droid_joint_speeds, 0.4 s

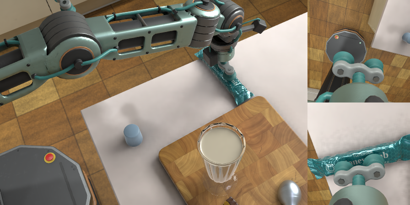R joints 97 -2 -7 31 -17 -62 10, 752 -222 935, 5 1 -100, 11 -99 0, 0. L joints 139 -6 65 91 57 -48 10, 455 -59 1164, 0 0 -100, 0 -100 0, 40. Torso joints 721. Camera 427 -758 1777, 13 53 -84, 91 -41 -11

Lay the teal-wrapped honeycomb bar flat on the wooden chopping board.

[-0.13, 0.01, 0.02, -0.15, 0.04, -0.03, -0.03, 1.00, 0.00, -0.01, -0.01, -0.01, 0.00, 0.00, -0.01, 0.00, 0.000]
